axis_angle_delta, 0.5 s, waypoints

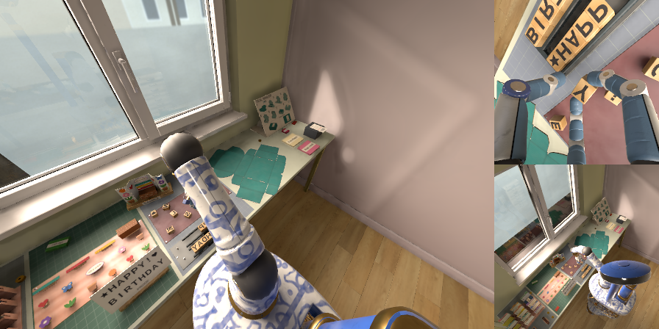R 454 -87 828, -41 -11 -90, 88 20 -43, 33, tips 0 -24 147, 21 11 147, -22 12 147. Base. Head -46 44. Camera -3 92 1536, 50 -52 -69, -72 -69 0

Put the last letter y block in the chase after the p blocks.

position: -4.8 7.8 -0.2; rotation: -0.01 0.00 1.00 62.3; gripper: 1.8; thumb: 0.0 0.0 0.0; index: -0.3 0.0 -0.1; middle: 0.5 -0.1 -0.1
base: 0.0 0.0 0.0
